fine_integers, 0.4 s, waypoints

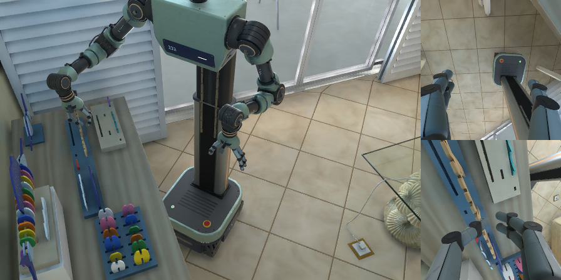R 376 -406 197, -12 17 -98, -57 79 21, 12, tips 0 -13 146, 12 16 147, -12 17 147. L 259 258 220, 0 0 -100, 0 -100 0, 126, tips 0 75 145, 12 -74 147, -12 -74 147. Base. Camera 1199 665 1375, -62 -32 -72, -48 87 3
37632,-40626,19704,9434,-29162,-3132,1194,0,-1253,14562,1152,1640,14680,-1151,1663,14652,25949,25781,21993,-31414,0,13,12610,0,7515,14544,1152,-7409,14653,-1151,-7409,14653,0,0,0

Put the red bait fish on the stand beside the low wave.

37696,-40610,19686,9429,-29163,-3120,1230,0,-1326,14550,1152,1674,14690,-1152,1662,14616,26015,25799,21972,-31407,2,31,12610,0,7515,14544,1151,-7410,14652,-1151,-7410,14652,2076,-5878,2021
